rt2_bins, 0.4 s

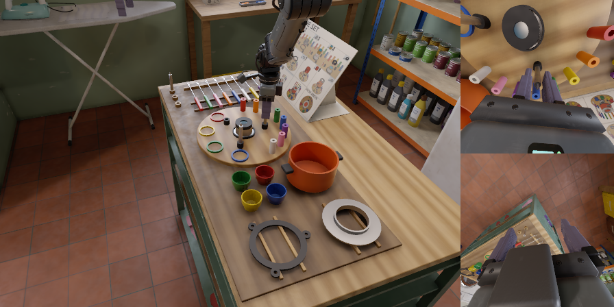R 554 -106 318, 0 0 -100, 0 -100 0, 94. L 10 253 93, 0 0 -100, -13 -99 0, 24. Base. Camera 95 1215 735, 3 -76 -65, -100 -4 0

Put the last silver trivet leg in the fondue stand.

0 128 128 128 128 128 128 0 130 126 164 128 128 126 173 128 128 128
